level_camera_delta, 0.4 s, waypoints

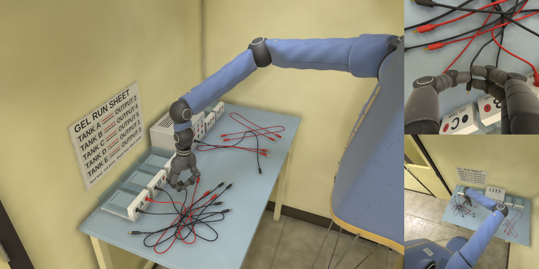R -99 970 1053, -5 100 -3, -86 -6 -50, 0, tips 0 -13 158, 15 7 159, -15 11 160. Base. Camera 1016, -1 55 83, 100 2 0

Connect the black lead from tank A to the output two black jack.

R526467557501489498500t500505497i500499499m500495498 B500500500
